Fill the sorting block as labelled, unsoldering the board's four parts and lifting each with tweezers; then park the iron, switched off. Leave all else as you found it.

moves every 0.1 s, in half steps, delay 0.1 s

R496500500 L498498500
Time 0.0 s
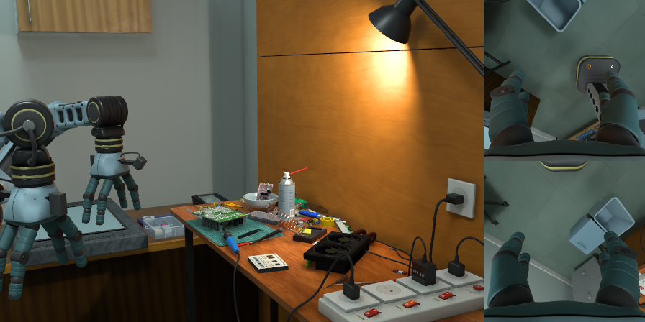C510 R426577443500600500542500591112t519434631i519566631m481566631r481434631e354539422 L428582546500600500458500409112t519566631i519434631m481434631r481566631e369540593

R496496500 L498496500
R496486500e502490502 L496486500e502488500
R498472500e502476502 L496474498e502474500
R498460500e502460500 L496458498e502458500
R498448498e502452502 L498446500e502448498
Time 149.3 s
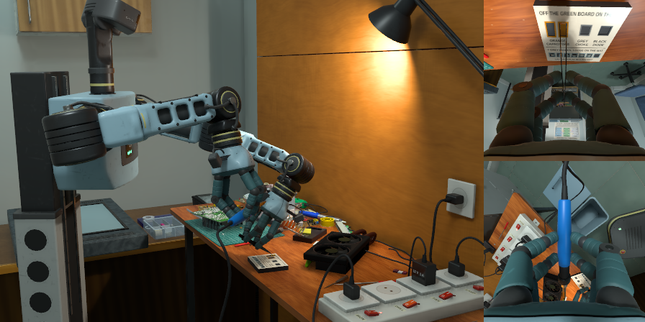C510 R501576519520596483409525533013t519486631i519515630m481515630r481485630e429532483 L506615594445582484528501404003t519509632i519489631m481492632r481508632e480554652

hold
hold
L494504501
L490510501498500498500
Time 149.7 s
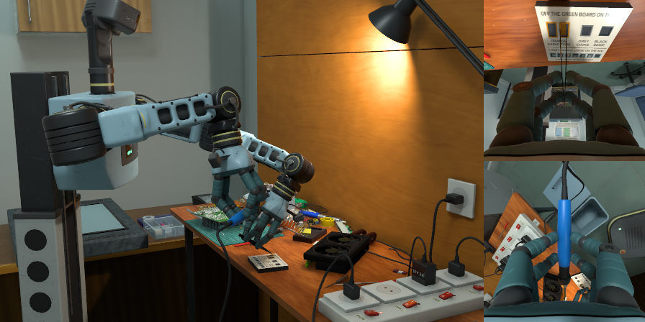C510 R501576519520596483409525533013t519486631i519515630m481515630r481485630e429532483 L506615594445582484528501404003t519509632i519489631m481492632r481508632e481554653

L488512499
L488510501
hold
L494502501
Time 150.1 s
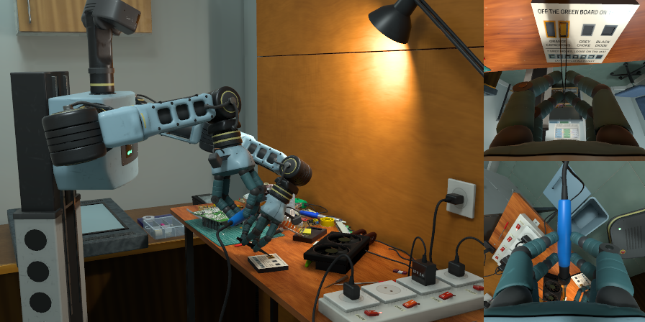C510 R501576519520596483409525533013t519486631i519515630m481515630r481485630e429532483 L505617594445582484528500404003t519509632i519489631m481492632r481508632e481555654

hold
hold
hold
Lt500507500i500496500m500502498r500498498
Lt500505499r500499499
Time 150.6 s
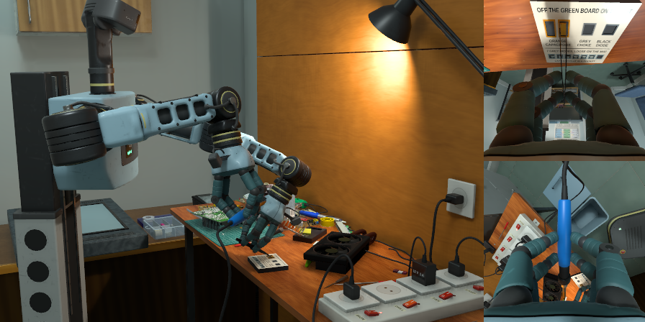C510 R501576519520596483409525533013t519486631i519515630m481515630r481485630e429532483 L505617594445582484528500404003t519509632i519489631m481492632r481508632e481555655

Lt500505498i500496499m500501498
Lt500503500i500498500m500503498r500497498
Lt500502501i500500501m500506497r500496498
Lt500500501i500501500m500508497r500495497
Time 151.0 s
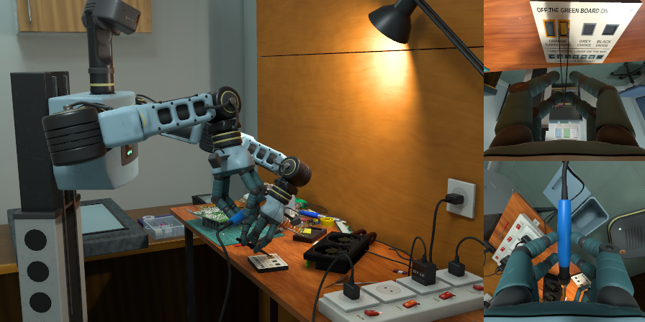C510 R501576519520596483409525533013t519486631i519515630m481515630r481485630e429532483 L505617594445582484528500404013t519515631i519485630m481491631r481509631e481555655

hold
hold
hold
L505486505
